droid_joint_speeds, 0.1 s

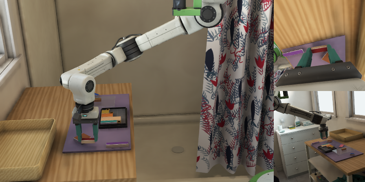R joints 10 63 -87 72 -117 85 -35, 789 280 59, 0 0 -100, 99 13 0, 52. Torso joints 533. Base. Camera 380 1523 792, 15 -91 -39, -99 -15 -4

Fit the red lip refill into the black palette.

[0.39, -0.04, -0.02, 0.56, -0.07, 0.22, 0.92, 0.50, 0.000, 0.000, 0.000, 0.00]
